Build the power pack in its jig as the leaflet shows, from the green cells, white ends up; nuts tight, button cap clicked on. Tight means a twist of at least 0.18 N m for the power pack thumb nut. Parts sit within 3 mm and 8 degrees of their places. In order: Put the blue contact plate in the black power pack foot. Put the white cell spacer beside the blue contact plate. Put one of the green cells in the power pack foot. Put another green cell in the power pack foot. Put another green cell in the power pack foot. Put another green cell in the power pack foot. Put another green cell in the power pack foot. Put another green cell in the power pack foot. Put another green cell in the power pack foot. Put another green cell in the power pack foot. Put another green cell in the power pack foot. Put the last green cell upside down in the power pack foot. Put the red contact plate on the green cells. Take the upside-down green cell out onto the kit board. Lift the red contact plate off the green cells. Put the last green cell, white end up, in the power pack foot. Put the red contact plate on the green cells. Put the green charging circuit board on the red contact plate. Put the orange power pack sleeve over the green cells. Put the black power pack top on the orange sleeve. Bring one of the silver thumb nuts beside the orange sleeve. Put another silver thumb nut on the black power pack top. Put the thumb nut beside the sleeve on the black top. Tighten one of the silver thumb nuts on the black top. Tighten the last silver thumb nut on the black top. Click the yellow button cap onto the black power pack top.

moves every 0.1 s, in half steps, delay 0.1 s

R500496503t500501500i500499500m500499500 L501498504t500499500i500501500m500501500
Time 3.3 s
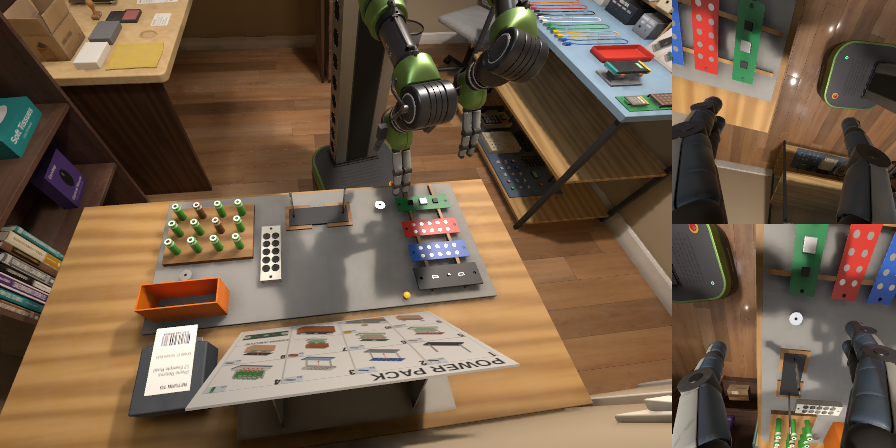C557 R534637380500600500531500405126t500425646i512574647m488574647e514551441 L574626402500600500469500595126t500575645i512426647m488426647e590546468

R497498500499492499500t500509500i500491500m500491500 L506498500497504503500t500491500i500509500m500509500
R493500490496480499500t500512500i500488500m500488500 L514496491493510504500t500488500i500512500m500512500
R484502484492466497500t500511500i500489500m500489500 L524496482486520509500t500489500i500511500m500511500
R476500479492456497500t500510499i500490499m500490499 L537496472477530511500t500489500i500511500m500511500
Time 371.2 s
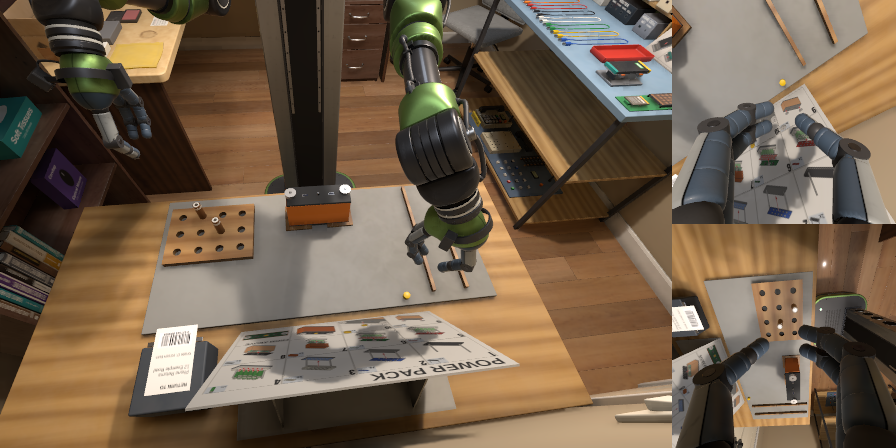C557 R412596352500600500486500599032t500475646i512524647m488524646e426572449 L545621309500600500584500446023t500521646i512481646m488480647e533553405

hold
hold
hold
hold
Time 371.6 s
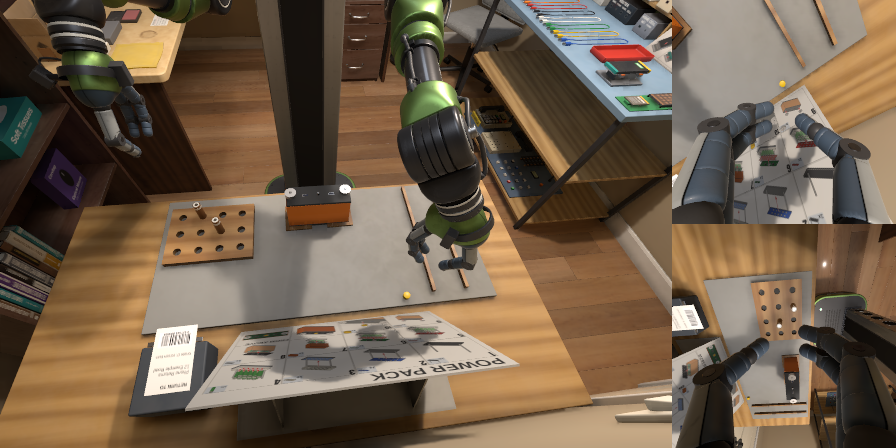C557 R413596353500600500486500599032t500475646i512524647m488524646e426572449 L546621310500600500584500446023t500521646i512481646m488480647e533554406

R499504501 L500504503
R500514503e500514497 L500514503e500512497
R501528504e500530497 L501528504e500528497
R501544504e500546497 L501544504e500544497
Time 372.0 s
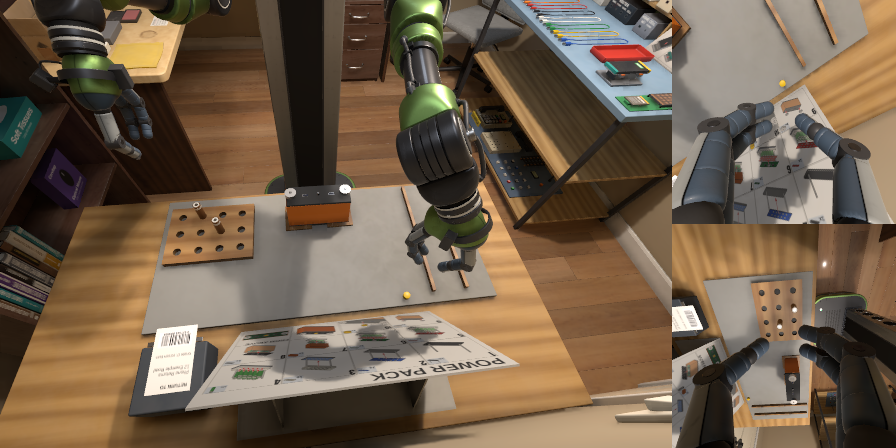C557 R413597352500600500486500599032t500475646i512524647m488524646e426572449 L545622310500600500584500446023t500521646i512481646m488480647e533554406

R501558501e500552500 L500558503e500550494
R501564501e501554501 L501564501e500550494
R501562501e500554500 L500562500e500550494
R500556503e500554500 L500556503e500552497
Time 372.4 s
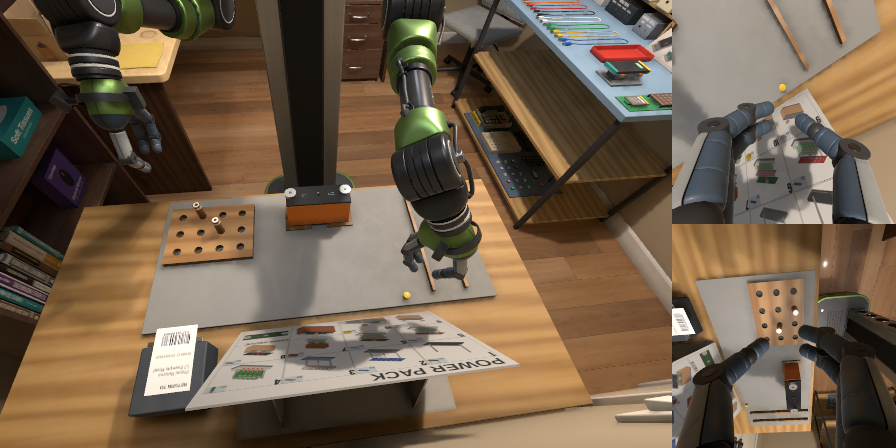C557 R413607352500600500486500599032t500475646i512524647m488524646e426580450 L545632310500600500584500446023t500521646i512481646m488480647e533561405

R500550503e500554497 L500550503e500552497
R500550503e500554497 L500548503e500552497
R500550503e499554496 L500550503e500552497
R500554503e500554497 L501554501e500552497
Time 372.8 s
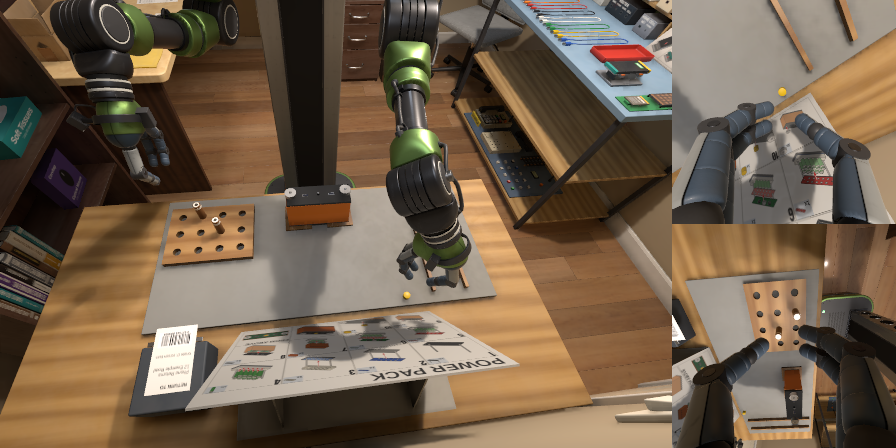C557 R413616353500600500486500599032t500475646i512524647m488524646e426589450 L545641310500600500584500446023t500521646i512481646m488480647e533570405

R500552503e500554497 L501552501e500552497
R500552503e500554497 L501552501e500552497
R500552503e500554497 L500552503e500552497
R501552501e500554497 L500552503e500552497
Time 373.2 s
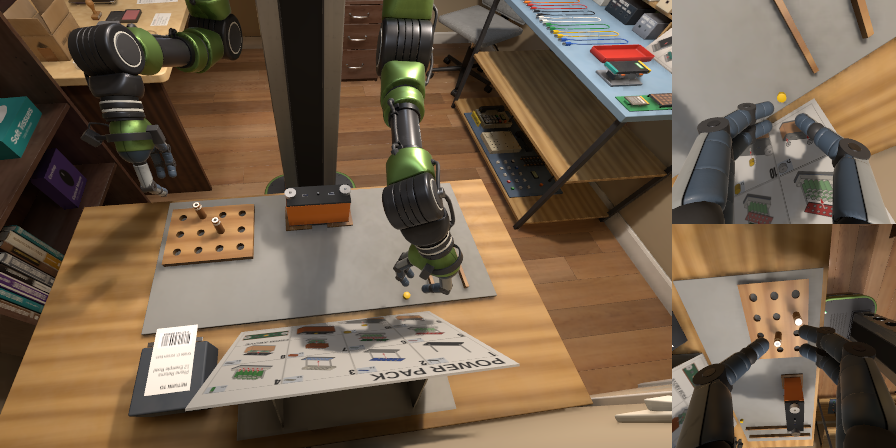C557 R413623353500600500486500599032t500475646i512524647m488524646e426598450 L545649310500600500584500446023t500521646i512481646m488480647e533579405

R501546501e499554496 L500546503e500552497
R501534501e497550492 L500534503e500548500
hold
hold
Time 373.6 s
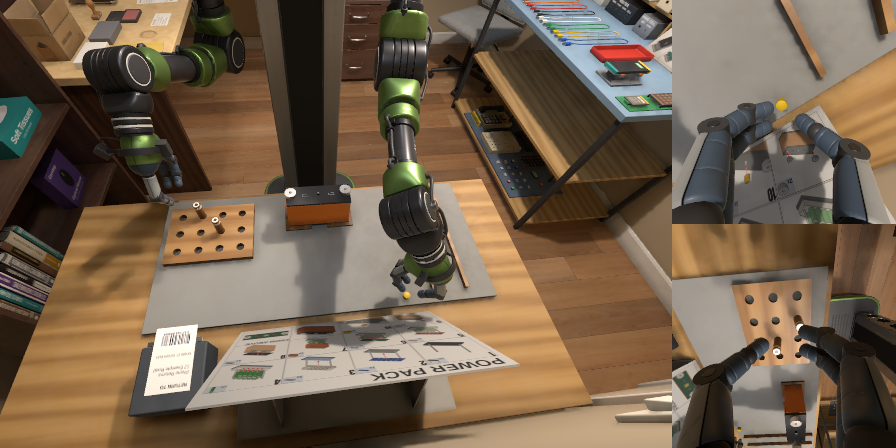C557 R413632353500600500486500599032t500475646i512524647m488524646e426606450 L545657310500600500584500446023t500521646i512481646m488480647e533588405

hold
hold
L499516501
L499530499
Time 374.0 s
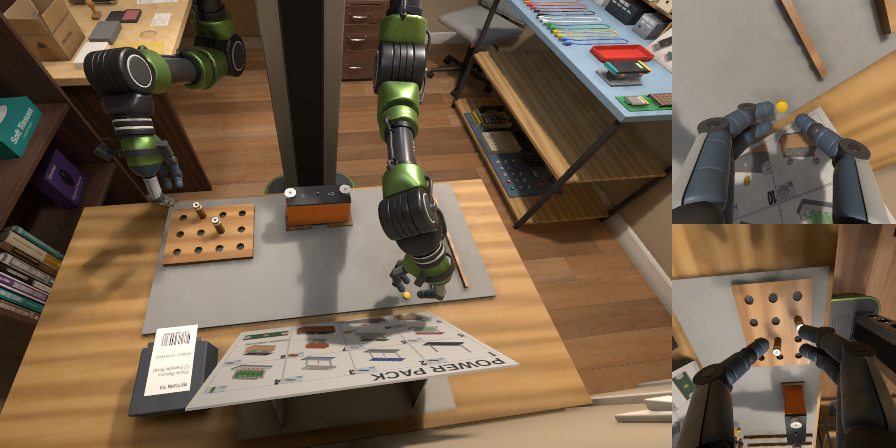C557 R413632353500600500486500599032t500475646i512524647m488524646e426608449 L545657310500600500584500446023t500521646i512481646m488480647e533590406

L499540499
L500540500
L499536501
L500530503
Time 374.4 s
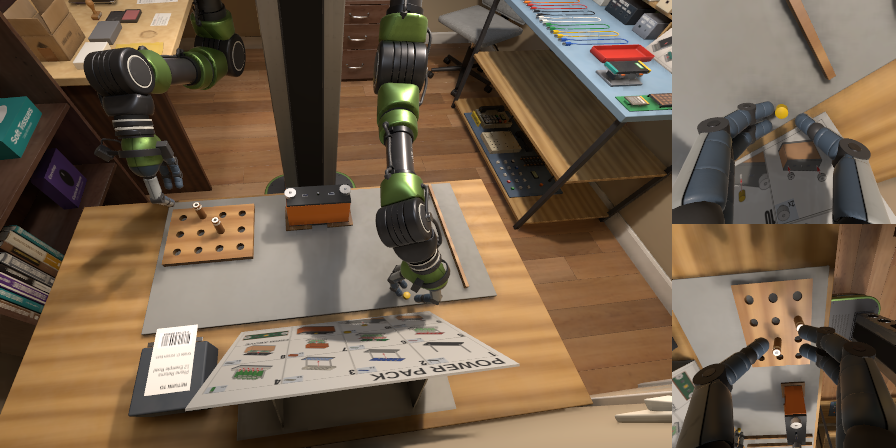C557 R413632352500600500486500599032t500475646i512524647m488524646e426608449 L545664310500600500584500446023t500521646i512481646m488480647e533589404

L500520503
hold
hold
Lt500496500i500504500m500504500
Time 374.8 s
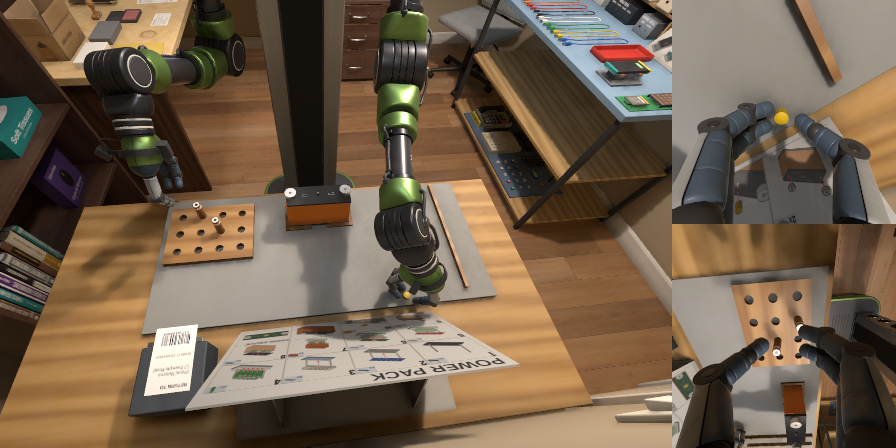C557 R413632353500600500486500599032t500475646i512524647m488524646e426608449 L545667310500600500584500446023t500521645i512481646m488480646e533588403

Lt500495500m500505500
Li500504500
Lt500494500i500504500m500505500
L499504504501500501500t500494500i500504500m500505500
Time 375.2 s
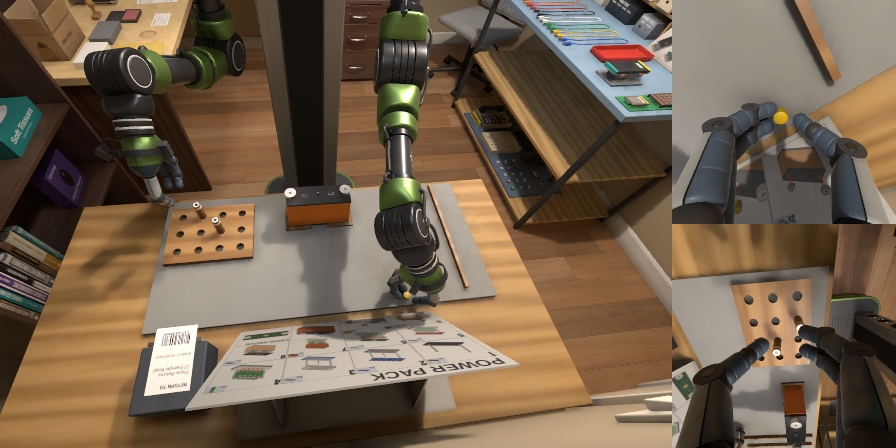C557 R413632353500600500486500599032t500475646i512524647m488524646e426608449 L545666309500600499584499446017t500518646i512484646m488483647e533588403

Lt500494500i500504500m500505500
Lt500495498i500502499m500503499
Lt500491496i500505498m500505498
L497502506t500491496m500505498
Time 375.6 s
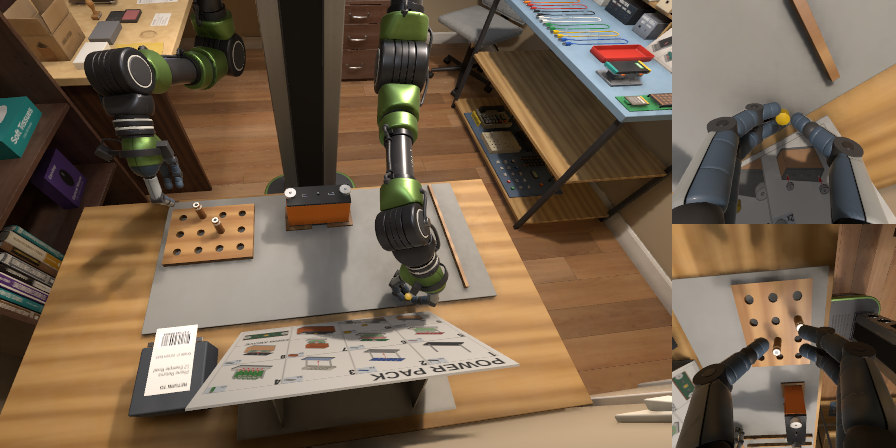C557 R413632353500600500486500599032t500475646i512524647m488524646e426608449 L545666309500600500584499446011t500516646i512488646m488488647e533588402

L499482504t500493498i500504499
L500454506
L500414503i500504499
L499384507t500496499
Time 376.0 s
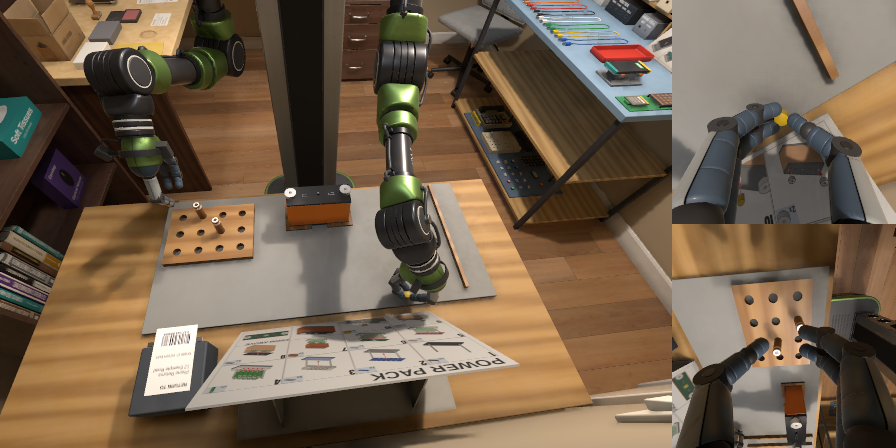C557 R413632352500600500486500599032t500475646i512524647m488524646e426608449 L545663310500600500584500446006t500512645i512489646m488489646e533588403

L487366516
L472370534500502500500
L448392558
L425424581500504500500
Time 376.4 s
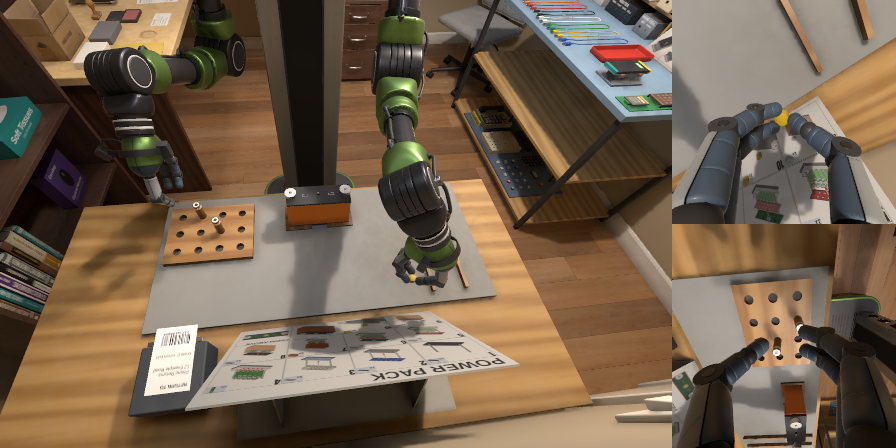C557 R413632353500600500486500599032t500475646i512524647m488524646e426608449 L542642312500600499584500446006t500512645i512489646m488489646e533592408

L408456598503504500500
L400480606503506500500
L399492611
L397498612501504501500
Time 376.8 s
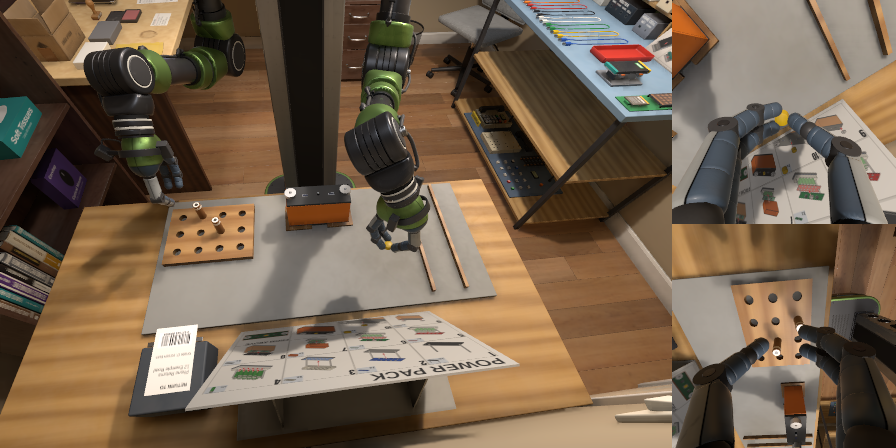C557 R413632353500600500486500599032t500475646i512524647m488524646e426608449 L528635327500600499583500444006t500512645i512489646m488489646e529598419

L397500612501504501500
L396502611501506501500
L396502611
L399502608503506500500
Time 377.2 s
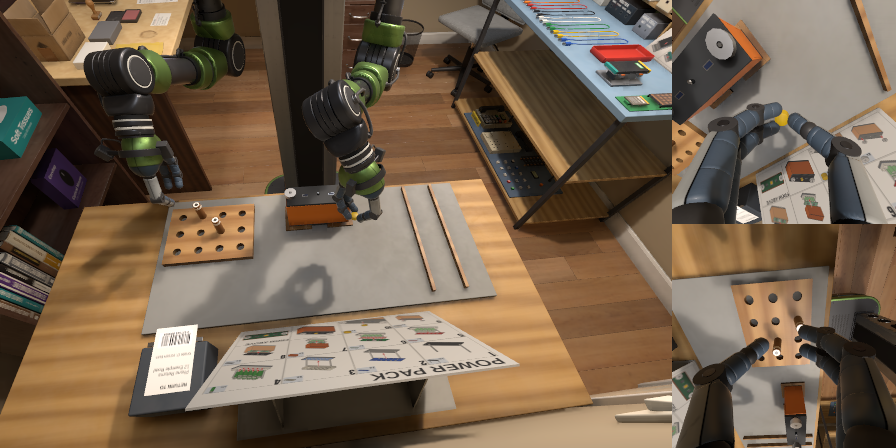C557 R413632353500600500486500599032t500475646i512524647m488524646e426608449 L511635345500600499581500441006t500513645i512489646m488489646e525603432

L404502605
L414506595501504501500
L438520568
L463532540500502500500
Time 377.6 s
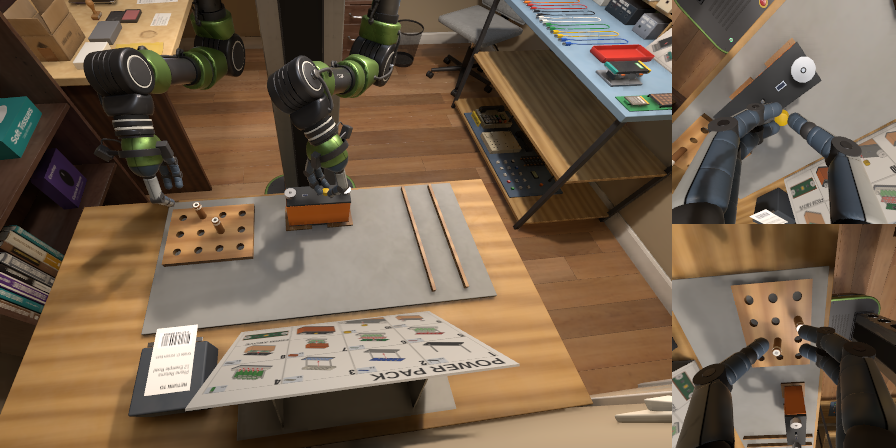C557 R413632353500600500486500599032t500475646i512524647m488524646e426608449 L495635361500600500580500439006t500513645i512489646m488489646e524605442

L486530517
hold
L500508503501500501500
hold
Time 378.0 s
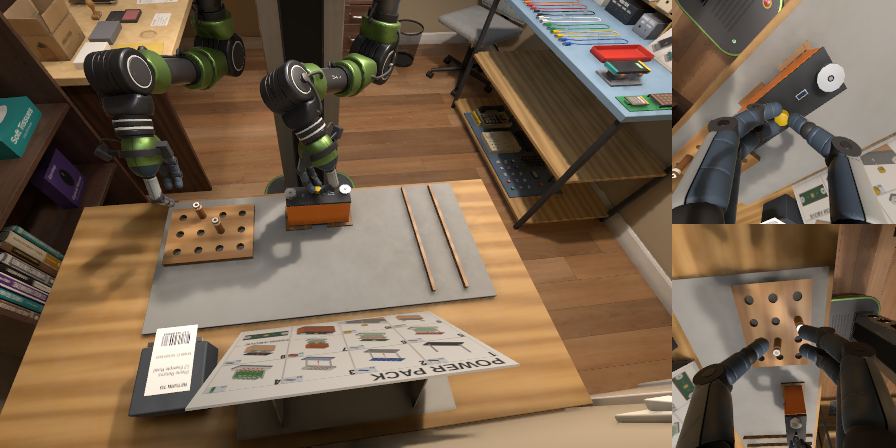C557 R413632352500600500486500599032t500475646i512524647m488524646e426608449 L492640364500600500579500439006t500513645i512489646m488489646e524606445

hold
hold
L500502503504500501500
L501502504508500503500
L501502504508500503500
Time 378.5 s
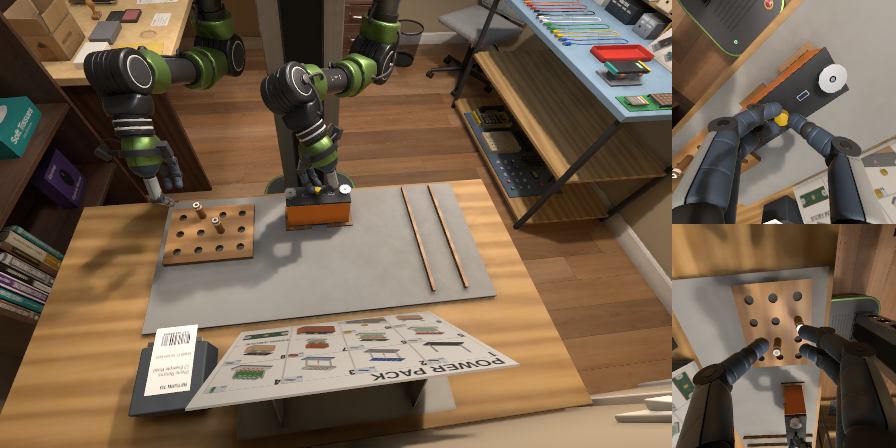C557 R413632353500600500486500599032t500475646i512524647m488524646e426608449 L492640364499600501579501439006t500513645i512489646m488489646e524606445

hold
L501500501
L501502501
hold
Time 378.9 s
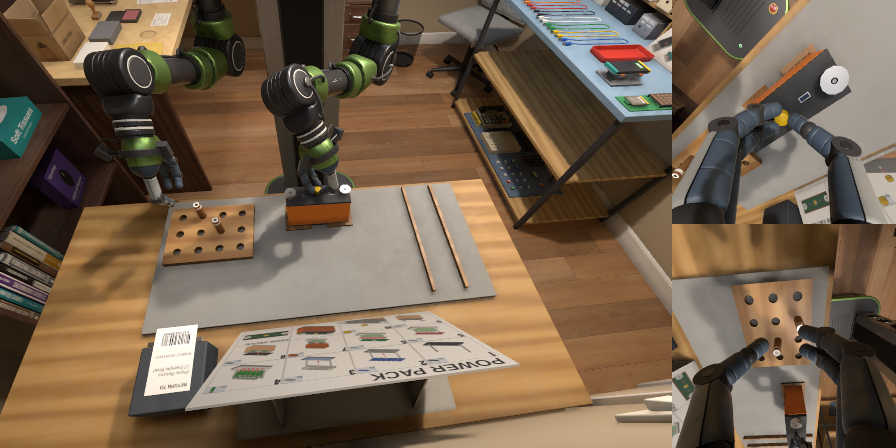C557 R413632352500600500486500599032t500475646i512524647m488524646e426608449 L492640365498600504579504439006t500513645i512489646m488489646e524606444

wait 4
L503498503
L503500503i500505498
L503502503
L501506501
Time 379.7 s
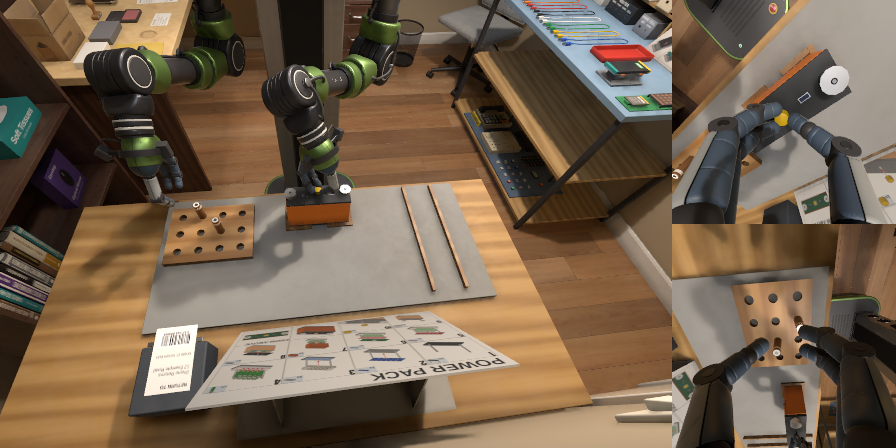C557 R413632353500600500486500599032t500475646i512524647m488524646e426608449 L492641365498600504579504439006t500513645i512489646m488489646e524606444

L501508501
L501508501
L501506501
L501504501
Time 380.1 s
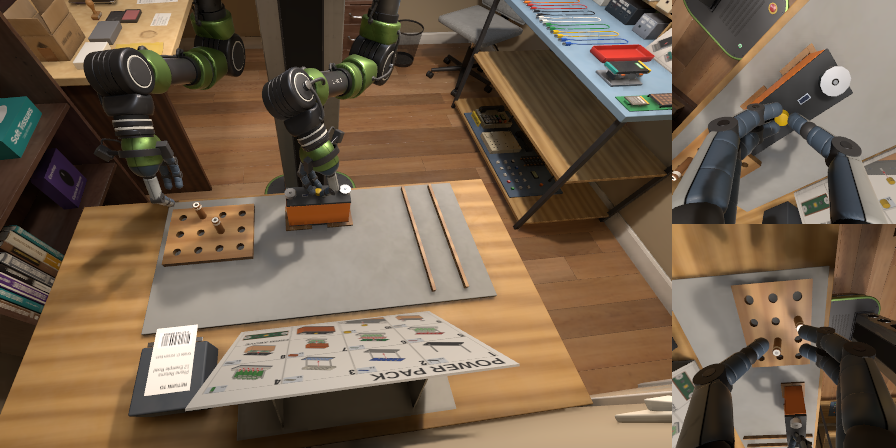C557 R413632353500600500486500599032t500475646i512524647m488524646e426608449 L492642365498600504579504439006t500513645i512490646m488489646e524606444

hold
hold
hold
Lt500498499i500502499m500502499
Lt500499500i500501500m500501500
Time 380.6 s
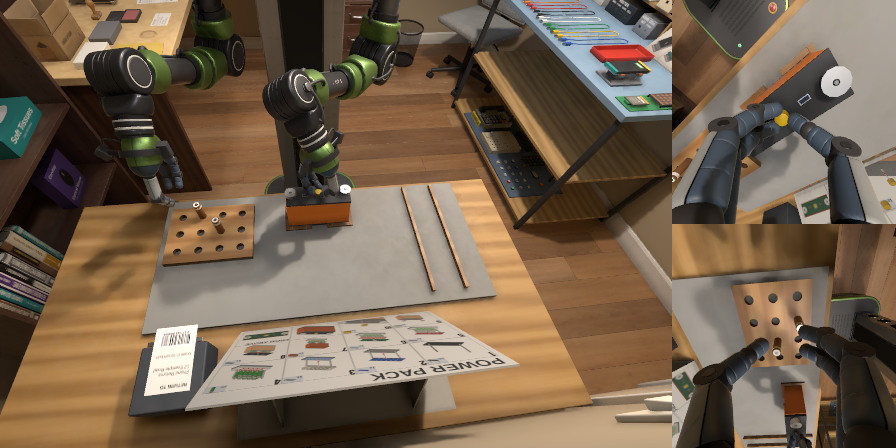C557 R413632353500600500486500599032t500475646i512524647m488524646e426608449 L492642365498600504579504439006t500513645i512490646m488489646e524606444

Lt500502500i500498500m500498500
Lt500503500i500497500m500497500
Lt500504500i500496500m500496500
hold
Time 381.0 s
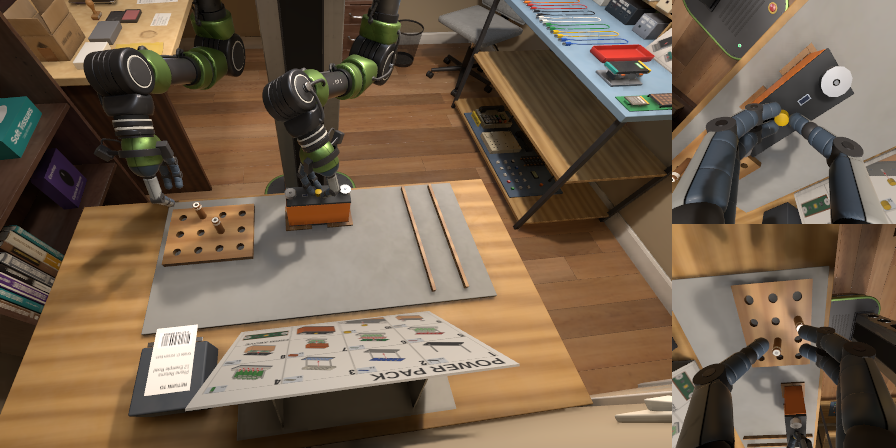C557 R413632353500600500486500599032t500475646i512524647m488524646e426608449 L492642365498600504579504439010t500514645i512488646m488487646e524606444

Lt500503500m500499500
hold
L500496503497500500500
L501488504493500499500
L501480504490502499500
L501474504i500499500m500499500
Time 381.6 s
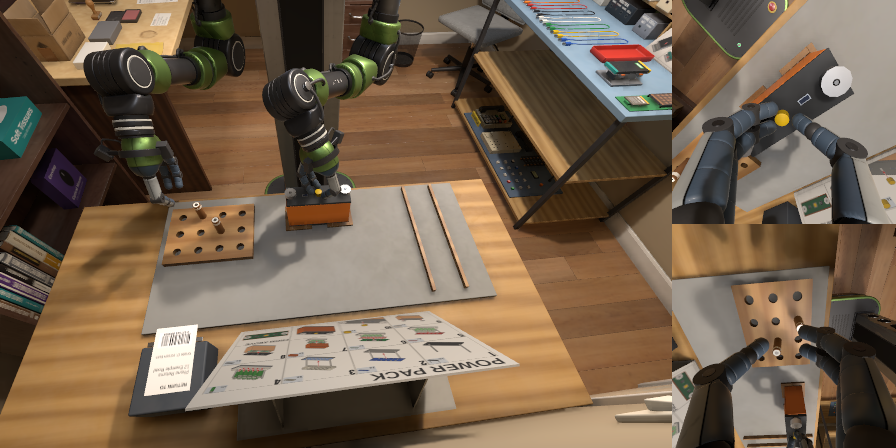C557 R413632352500600500486500599032t500475646i512524647m488524646e426608449 L492642365499600503579503439015t500517645i512485646m488485646e524606444

L497476506496500499500
L489482511i500498500
L480490517i500499501
L476496518
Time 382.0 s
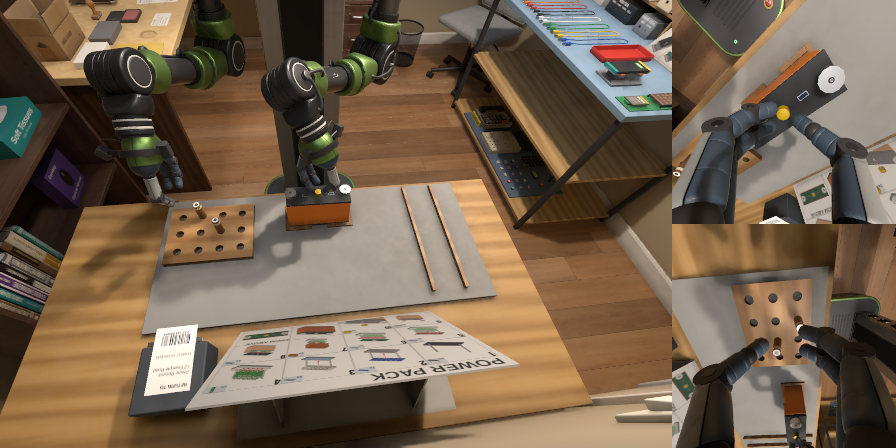C557 R413632353500600500486500599032t500475646i512524647m488524646e426608449 L492638365500600500579500439016t500518645i512484646m488484646e524606445

L482500516
L489504511
L496508504
L500510503
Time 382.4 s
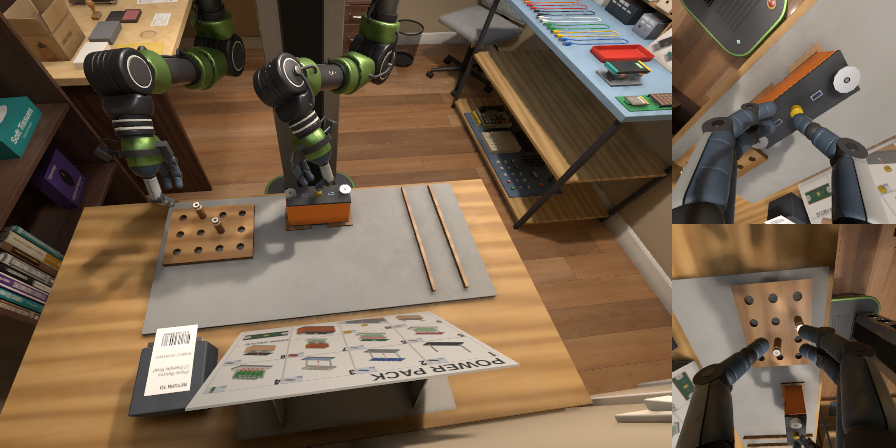C557 R413632353500600500486500599032t500475646i512524647m488524646e426608449 L488638368500600500579500439017t500518645i512483647m488484646e524606446

L501510501
L501510501
L501510501
L500514503t500501501
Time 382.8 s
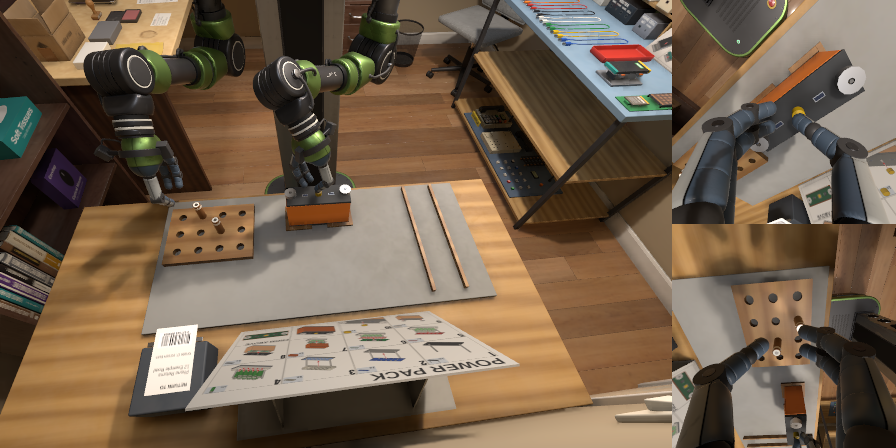C557 R413632353500600500486500599032t500475646i512524647m488524646e426608449 L488640368500600500579500439017t500517645i512483647m488484646e524606446

L500514503
hold
Lt500502502
Lt500503502
hold
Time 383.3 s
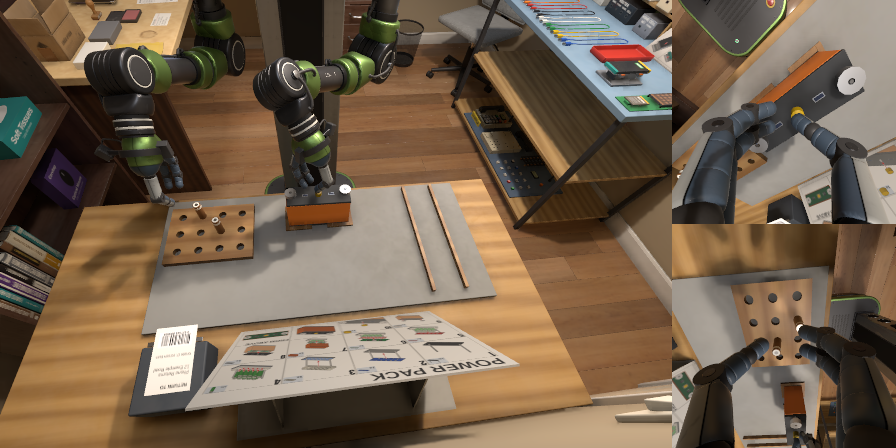C557 R413632353500600500486500599032t500475646i512524647m488524646e426608449 L488640367500600499579499439016t500516644i512483647m488484646e524606446

hold
L500506503t500506503i500498500m500498501
L501498504
L501492504t500507503
L504488501m500499500
L511488494t500505501
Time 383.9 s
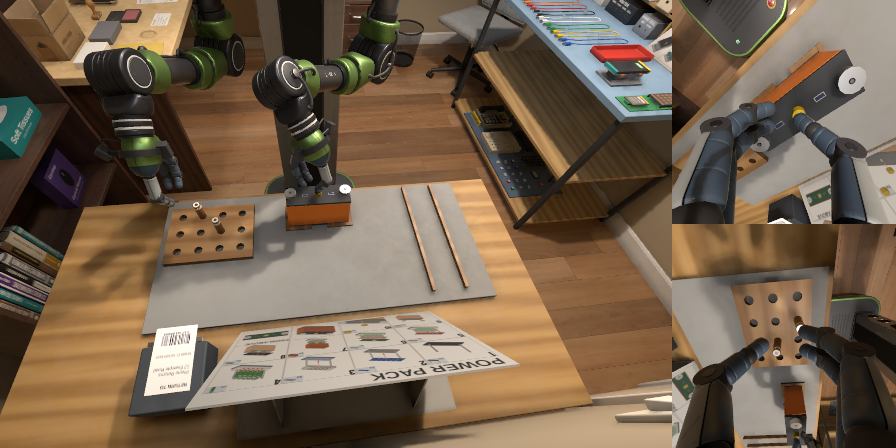C557 R413632353500600500486500599032t500475646i512524647m488524646e426608449 L488639368500600500579500439021t500520647i512482647m488482647e524606446

L520490489t500500499
L524496484t500497499
L523502486t500497499
L516510490t500498499
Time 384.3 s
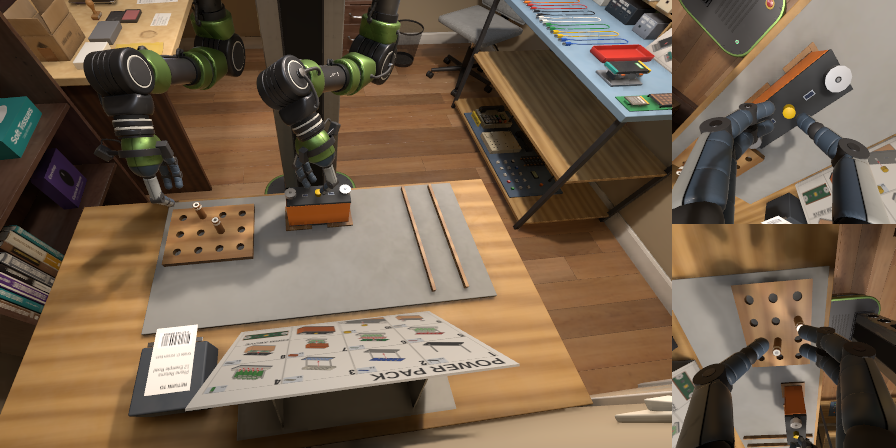C557 R413632353500600500486500599032t500475646i512524647m488524646e426608449 L491638366500600500579500439023t500522647i512481647m488482647e524606445

L507516496
L503518500
L501516501
L500512503
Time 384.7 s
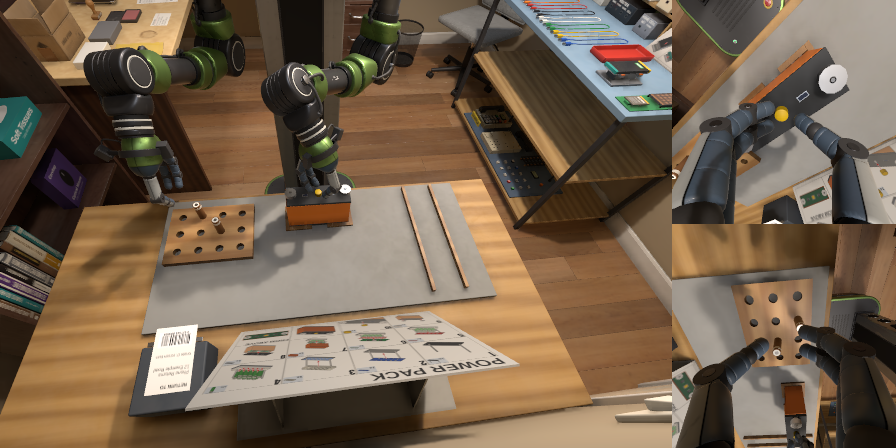C557 R413632352500600500486500599032t500475646i512524647m488524646e426608449 L492641364500600500579500439021t500520646i512481647m488482647e525606445

L500510503
hold
hold
hold
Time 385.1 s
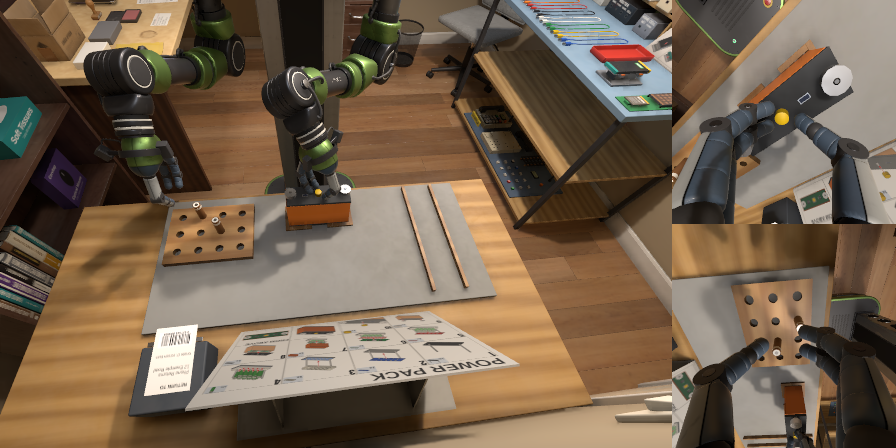C557 R413632353500600500486500599032t500475646i512524647m488524646e426608449 L492642364500600500579500439021t500520646i512481647m488482647e525606446

Lt500495500i500505500m500505500
Li500506500m500506500
Lt500495500i500506500
Lt500498499i500502499m500502499
Lt500496499i500503499m500503499
Lt500497500i500502500m500502500
